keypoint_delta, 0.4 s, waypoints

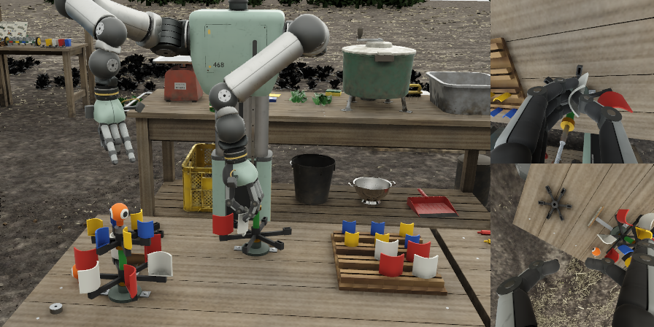R -351 419 1351, -1 100 1, 52 1 -85, 36, tips 0 -27 129, 23 99 133, 0 26 131, -23 102 129. L 9 568 1300, 19 98 -6, -94 20 26, 0, tips 0 7 144, 23 0 144, 0 -8 147, -23 -2 144. Base. Camera 1550, 0 31 95, 100 -1 0

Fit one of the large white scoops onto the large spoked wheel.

R500500500500500500500500500t500499500i500503497m500501499r500499501 L500503501t500490495i500502499m500515493r500502499 B500500500
